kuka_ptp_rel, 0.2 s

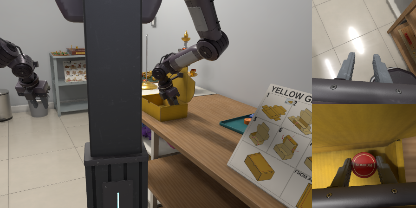R joints 14 31 -34 73 -30 -72 131, 474 -336 39, 12 -41 -90, -96 -28 0, 44. L joints 1 74 -60 116 0 -32 69, 364 268 114, 51 -14 -85, -26 -97 0, 32. Torso joints 925. Base. Camera -820 46 456, 94 -21 -28, -21 -98 2

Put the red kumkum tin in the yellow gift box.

R: PTP_REL {A1 1.18, A2 -0.62, A3 -2.11, A4 -3.35, A5 1.97, A6 2.37, A7 -1.12}
R: GRIP(54.2)
L: PTP_REL {A1 -0.01, A2 0.03, A3 0.00, A4 0.06, A5 0.02, A6 -0.03, A7 0.00}
